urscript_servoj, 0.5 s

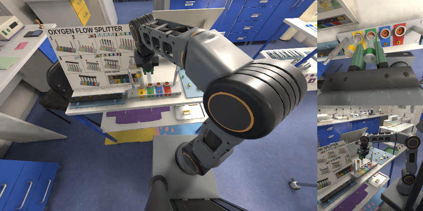R joints -32 3 98 -5 71 28, 420 211 147, 18 1 -98, 10 -99 0, 23. Torso joints 302. Base. Camera 8 166 495, 52 -1 -86, -1 -100 0
servoj([-0.5663, 0.0444, 1.7101, -0.0876, 1.2312, 0.4884])
rq_move(192)
set_torso([0.302])
set_base([0.000, 0.000, 0.0000])

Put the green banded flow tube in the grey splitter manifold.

servoj([-0.5669, 0.0486, 1.7413, -0.0892, 1.1959, 0.4924])
rq_move(219)
set_base([0.000, 0.000, -0.0003])
